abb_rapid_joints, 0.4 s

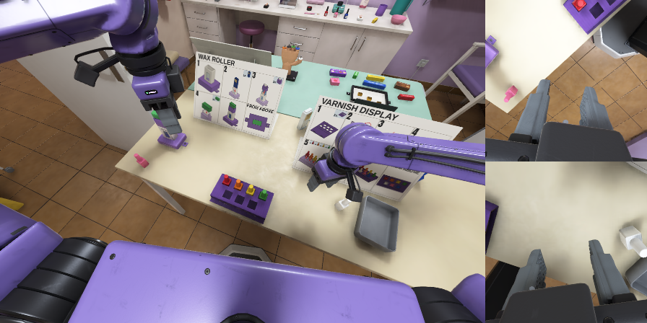R joints 138 56 41 133 -52 -81 65, 375 -205 945, 1 1 -100, 35 -94 -1, 50. L joints 158 50 53 116 -9 -114 22, 380 200 1161, 0 0 -100, -93 -36 0, 36. Torso joints 733. Base. Head 7 57. Camera 119 9 1435, 53 7 -84, 13 -99 0
T_ROB_R: MoveAbsJ [138.4,55.9,40.7,132.9,-52.1,-80.8,65.3], vmax, fine, tool0;
T_ROB_R: g_MoveTo 49.9;
T_ROB_L: MoveAbsJ [158.3,50.1,53.2,115.8,-8.7,-114.0,21.8], vmax, fine, tool0;
T_ROB_L: g_MoveTo 36.0;
Set_torso [732.6];
Set_base [0.0,0.0,0.0];
Set_head [7.4,57.4];

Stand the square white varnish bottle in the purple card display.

T_ROB_R: MoveAbsJ [146.7,83.7,28.8,133.3,-58.6,-99.9,46.1], vmax, fine, tool0;
T_ROB_L: MoveAbsJ [158.3,50.0,53.2,115.7,-8.7,-114.1,21.8], vmax, fine, tool0;
